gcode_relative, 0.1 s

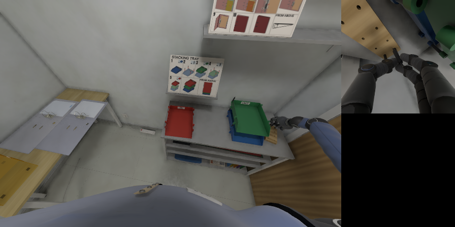R 841 -844 116, 54 -20 -82, 74 57 35, 0, tips 0 -11 176, 15 13 178, -15 3 175. Base. Camera 130 -1 977, 62 10 -78, 15 -99 -1

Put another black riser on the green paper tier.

G91 G1 X16.8 Y7.8 Z12.2 A0.5 B0.1 C-1.2 S0.0
